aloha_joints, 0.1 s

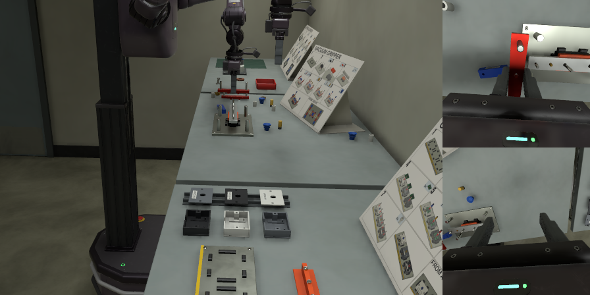R joints 147 45 -145 94 -79 35 130, 494 -350 1155, 0 0 -100, -10 -100 0, 79. L joints 103 20 -111 117 -70 3 3, 364 41 961, 0 0 -100, -4 -100 0, 23. Torso joints 785. Base. Camera 341 -1742 1390, -1 93 -36, 100 2 2
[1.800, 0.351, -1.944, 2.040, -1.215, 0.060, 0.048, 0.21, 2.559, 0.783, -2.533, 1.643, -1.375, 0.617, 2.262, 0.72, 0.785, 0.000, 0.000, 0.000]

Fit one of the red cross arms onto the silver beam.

[1.776, 0.257, -1.916, 1.973, -1.216, 0.059, 0.105, 0.00, 2.558, 0.783, -2.531, 1.647, -1.373, 0.615, 2.267, 0.72, 0.786, 0.000, 0.000, 0.000]
